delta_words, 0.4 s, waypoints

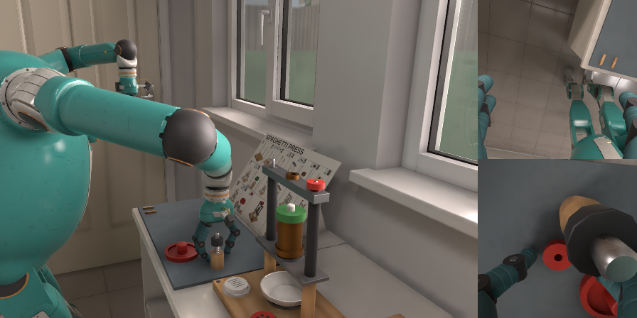R -52 494 903, -1 100 1, -86 0 -50, 42, tips 0 -30 146, 12 29 146, -12 29 146. L -374 234 1345, 0 100 0, 57 0 -82, 126, tips 0 75 145, 12 -74 147, -12 -74 147. Base. Camera 521, 0 27 96, 100 -1 0

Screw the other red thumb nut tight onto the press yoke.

R close 12t500507500i500495500m500495500 L right 0 B500500500
